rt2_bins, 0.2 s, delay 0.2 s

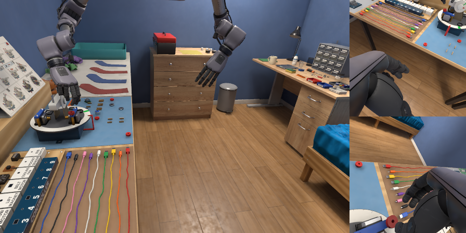R 321 -380 192, 3 -8 -100, 70 72 -3, 36, tips 15 22 124, 23 72 125, 5 72 125, -11 40 66, -27 38 59. L 179 210 268, -53 -26 -81, -77 55 32, 96, tips 15 12 123, 26 -105 124, 5 -106 125, -16 -106 122, -40 -102 103. Base. Camera 1188 -57 568, -88 12 -46, 11 99 5

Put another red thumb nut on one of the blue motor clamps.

0 128 128 128 128 128 128 160 128 128 128 128 128 128 128 128 128 128 128 128 128 128 128 128 128 128 128 128 128 0 128 128 128 128 128 128 128 128 128 128 128 128 128 128 128 157 150 111
